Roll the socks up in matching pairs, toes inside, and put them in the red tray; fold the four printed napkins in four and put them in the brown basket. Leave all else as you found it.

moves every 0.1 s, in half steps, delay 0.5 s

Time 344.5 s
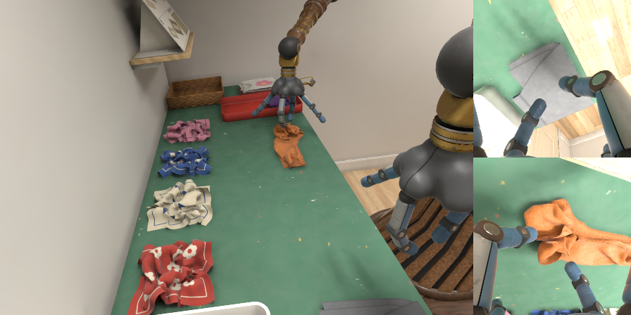C531 R536641547493599485459484410066t500457679i646500657m500543679r357500660e600531635 L563600341500600500595500531035t500527679i646500657m500473679r354500658e666538324

R502498506
hold
hold
hold
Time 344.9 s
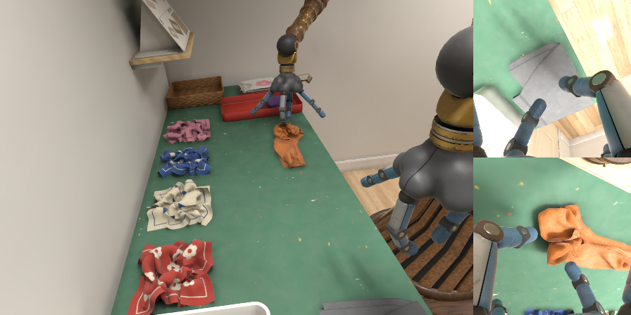C531 R536640553494598483469482407067t500457679i646500657m500543679r357500660e601527638 L563600341500600500595500531035t500527679i646500657m500473679r354500658e666538324

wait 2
R500498500
hold
R502498500
hold
R502500500
R504508500502508500500
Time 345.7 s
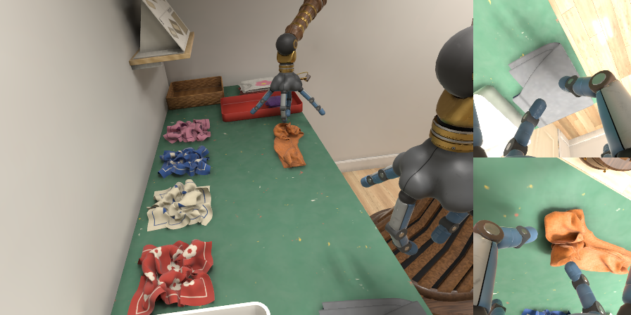C531 R536640554495598483472482406067t500457679i646500657m500543679r357500660e601526638 L563600341500600500595500531035t500527679i646500657m500473679r354500658e666538324

R506516498504514500500
R506520498504510500500
R504520502
R502520502
R500520502
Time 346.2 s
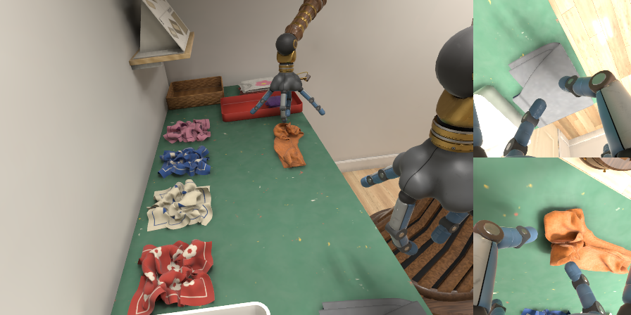C531 R536640554495598483471483406067t500457679i646500657m500543679r357500660e601527638 L563600341500600500595500531035t500527679i646500657m500473679r354500658e666538324

R502520502
R502518500
R502518500
R502520502
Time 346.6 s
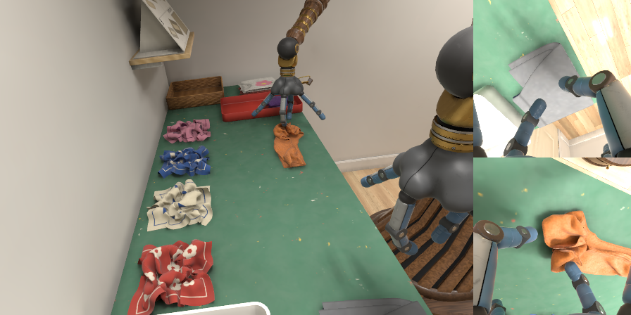C531 R537644553494599486465485408067t500457679i646500657m500543679r357500660e601530636 L563600341500600500595500531035t500527679i646500657m500473679r354500658e666538324

R502516502
R502510500
R502508500
R502508502
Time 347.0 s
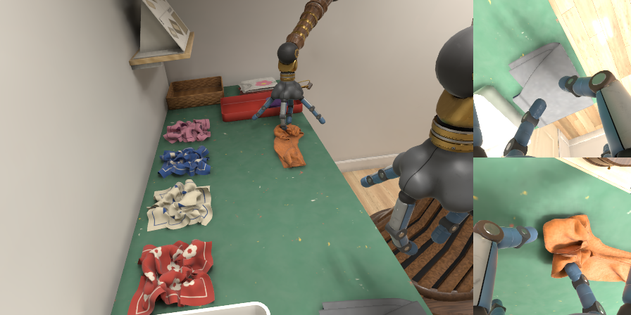C531 R536649553495599486465485407067t500457679i646500657m500543679r357500660e601533635 L563600341500600500595500531035t500527679i646500657m500473679r354500658e666538324

hold
R500500502
Rm499500500
hold
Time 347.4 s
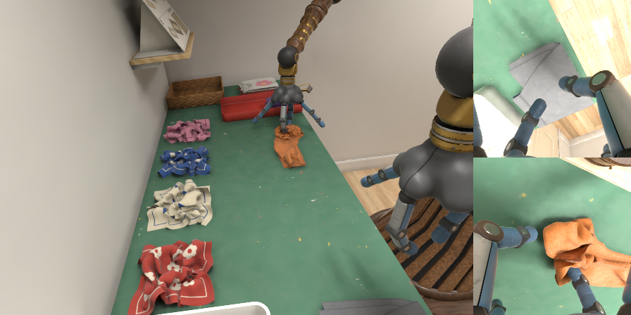C531 R537652553494599486465485407066t500457679i646500657m500543679r357500660e601535634 L563600341500600500595500531035t500527679i646500657m500473679r354500658e666538324

hold
hold
R502500498498500500500t500502500m500498500r497500497
R500500496496500500500t500504500m500495500
R500500496496500502500t500504500
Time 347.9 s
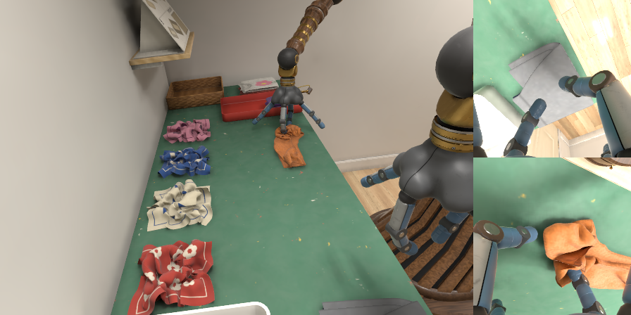C531 R536653553494599486465485407067t500457679i646500657m500543679r357500660e601535634 L563600341500600500595500531035t500527679i646500657m500473679r354500658e666538324

R500500496496500502500t500504500m500495500r497500497
R500500496t500504500m500495500
R500500496496500502500t500504500m500495500
R500500496t500504500m500495500
R500500496496500500500t500504500m500495500
R500500496496500500500t500504500m500495500
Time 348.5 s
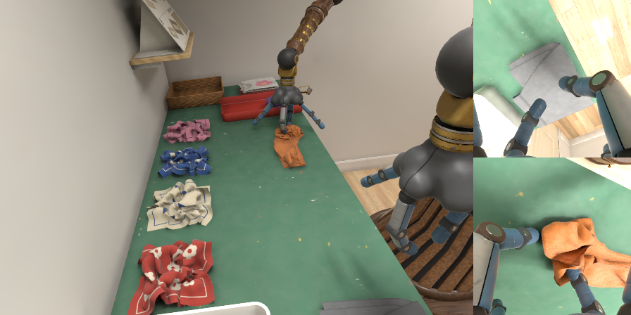C531 R536653552494598483465482408058t500461679i646500657m500539679r357500661e602536634 L563600341500600500595500531035t500527679i646500657m500473679r354500658e666538324

R500500496496502502500t500504500m500495500
R500500496496500502500t500504500m500495500
R500500496496500502500t500504500m500495500
R500500496496500502500t500504500m500495500e498500500
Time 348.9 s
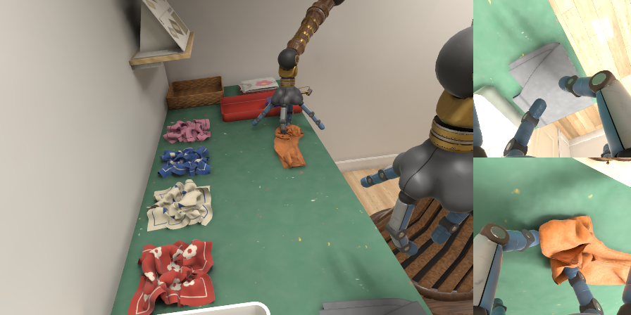C531 R536653551493598481466480408048t500466679i646500657m500533679r358500661e602537634 L563600341500600500595500531035t500527679i646500657m500473679r354500658e666538324

R500500496496500502500t500504500m500495500
R500500496496500502500t500504500m500495500
R500500496496500500500t500504500m500495500
R500500496496500500500t500504500m499495500
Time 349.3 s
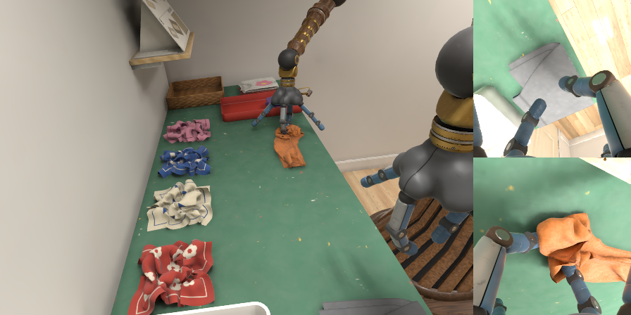C531 R535653550492597478466477409037t500471679i646500657m500527679r358500661e604538634 L563600341500600500595500531035t500527679i646500657m500473679r354500658e666538324

R500500496496500502500t500504500m499494500
R500500496496500502500t500505500m500494500
R500500496496500502500t500505500m500494500
R500500496496500502500t500505500m500494500
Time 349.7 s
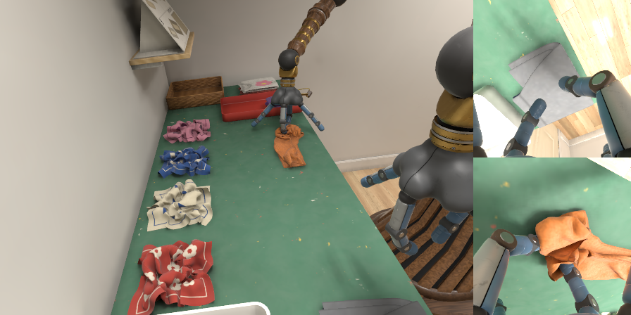C531 R535653549491597476466474410026t500476679i646500657m501522679r358500661e604538635 L563600341500600500595500531035t500527679i646500657m500473679r354500658e666538324

R500500498496500500500t500505500m500494500
R500500498496500500500t500505500m500494500
R500500496t500505500m500493501
R500500498498500502500t500506500m500492501
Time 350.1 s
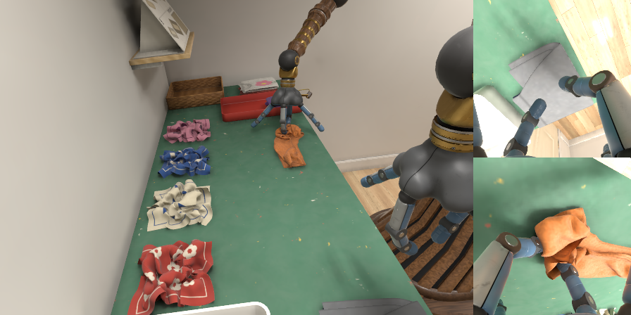C531 R534653547490596473466471410014t500481679i646500657m500515679r358500661e605539635 L563600341500600500595500531035t500527679i646500657m500473679r354500658e666538324

Rt500506499m500493499
R502502500t500506497i500500501m500492497
Rt500512493i495500505m499482491r499500499
Rt500518489i493500506m499473485r503500503
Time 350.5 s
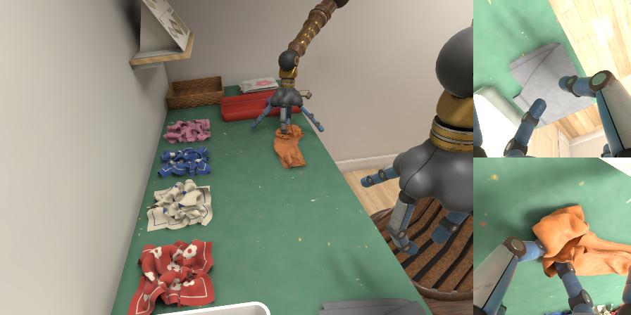C531 R534653546489595470467468411003t500487679i646500657m500509680r358500661e606540635 L563600341500600500595500531035t500527679i646500657m500473679r354500658e666538324

Rt500520488i491500508m500471483r507500505
Ri492500507r508500506
Ri492500506r508500506
R502502500502500498500i492500505r508500505
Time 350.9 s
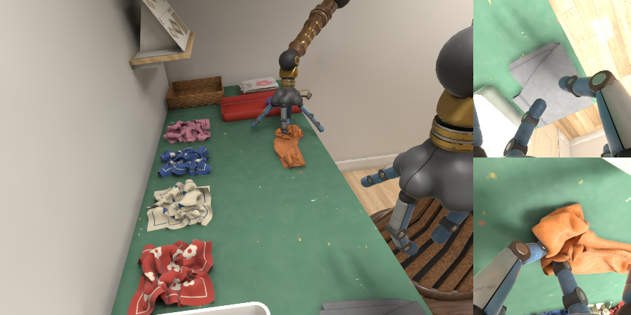C531 R534653546488595470467467411000t500487681i647500657m501506682r358500661e607540635 L563600341500600500595500531035t500527679i646500657m500473679r354500658e666538324

R502498496514500495500r506500504
R500492494523498491500i499500500
R497486490529498488500t500522487r505500503
R497486490531498490500r504500502
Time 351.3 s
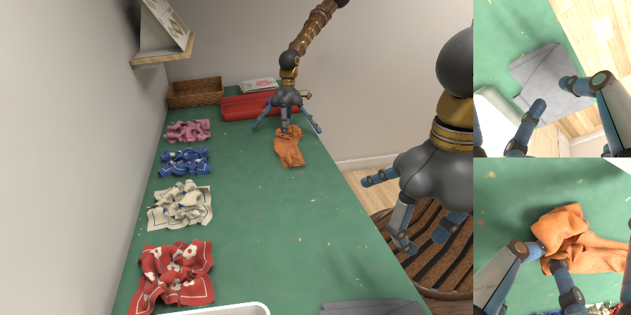C531 R534653546488595470467467412000t500486682i637500665m501504681r366500667e607540635 L563600341500600500595500531035t500527679i646500657m500473679r354500658e666538324

R499486490531498490500
R499484490531498488500r503500501
R497484486531498488500i506500496r504500502
R495486484533498490500r504500502
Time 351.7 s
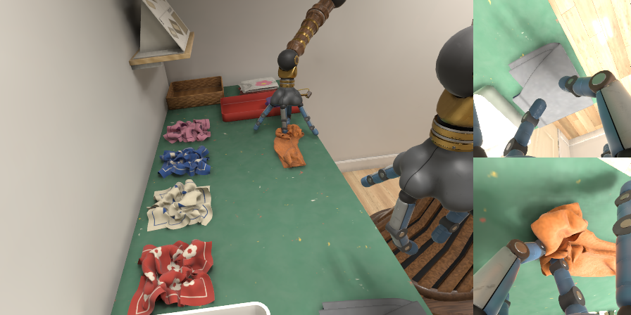C531 R534652546493598481466479408000t500485682i624500674m501504681r372500672e596537630 L563600341500600500595500531035t500527679i646500657m500473679r354500658e666538324

R495488482533498490500r504500502e421484415
R495488480533496490500r503500501
R495488480533496490500r503500501
R495488480533498490500r503500501
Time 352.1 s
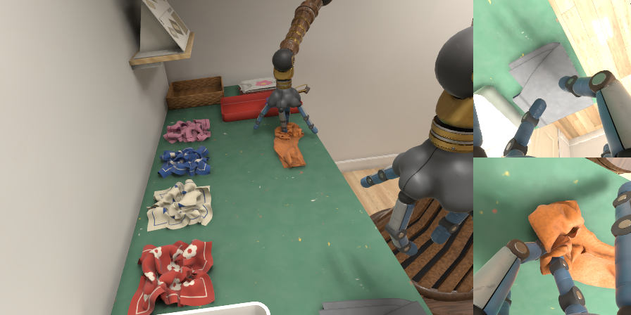C531 R533649544502600503467504406000t500485682i623500675m501504681r378500674e580533619 L563600341500600500595500531035t500527679i646500657m500473679r354500658e666538324

R495492480529496490500
R497498480526496492500
R497502480524496495500
R497502480524494495500
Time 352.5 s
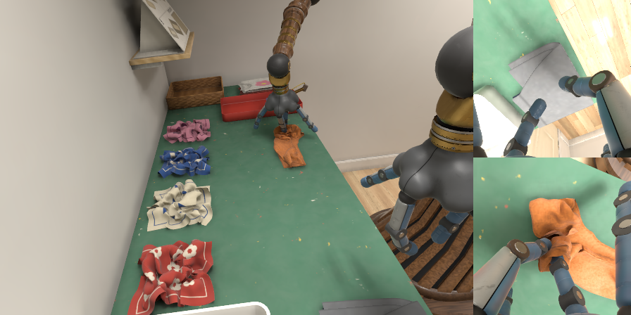C531 R532646541509596528470529409000t500485682i624500674m501504681r382500676e565530602 L563600340500600500595500531035t500527679i646500657m500473679r354500658e666538324

R497500480524494493500
R497500482522496495500
R499500488514498497500
hold
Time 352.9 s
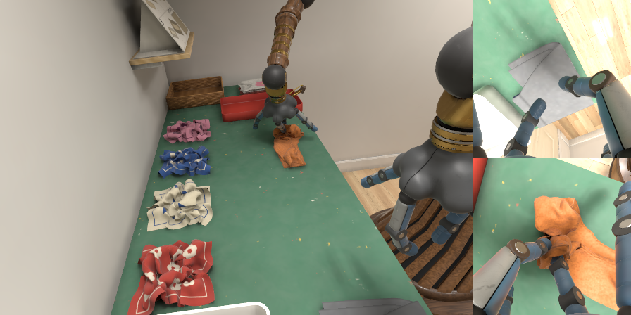C531 R531645537514587547475549417000t500485682i624500674m501504681r384500677e557531584 L563600340500600500595500531035t500527679i646500657m500473679r354500658e666538324

hold
hold
hold
hold
